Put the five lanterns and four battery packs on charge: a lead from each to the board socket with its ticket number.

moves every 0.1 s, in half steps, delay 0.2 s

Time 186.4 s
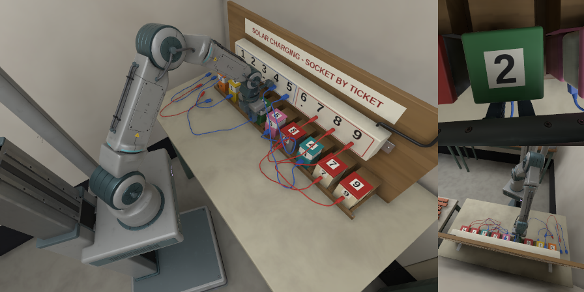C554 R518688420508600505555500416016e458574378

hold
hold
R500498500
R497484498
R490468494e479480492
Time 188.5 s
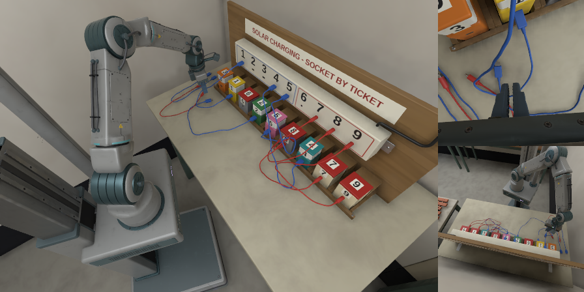C554 R465677460509600502529500404005e423572390

R506524506
hold
hold
hold
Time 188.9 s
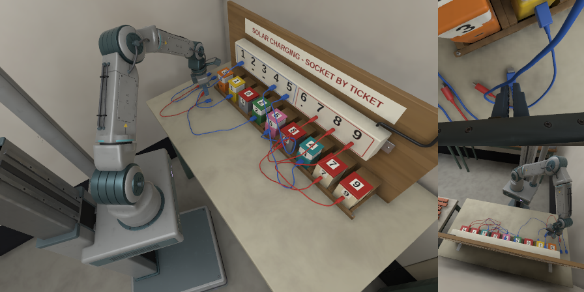C554 R465686465508600503527500404005e424582397

hold
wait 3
R501500498500500500525
hold
hold
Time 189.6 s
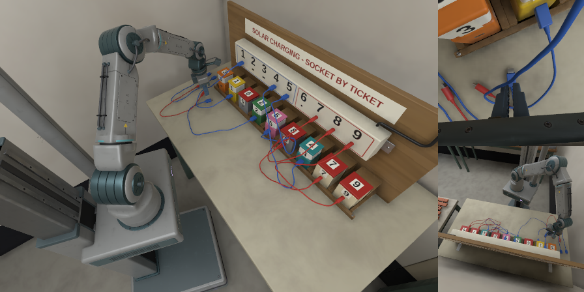C554 R466686465508600503527501404006e425582397

hold
R497506501
R490516496
R490528496
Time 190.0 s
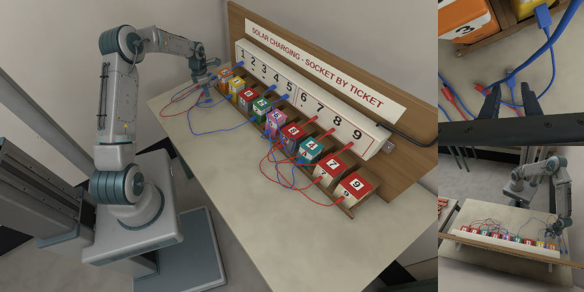C554 R466686465508600503527501404030e425581397

R497540498
R503546499
R504540500
R503526502
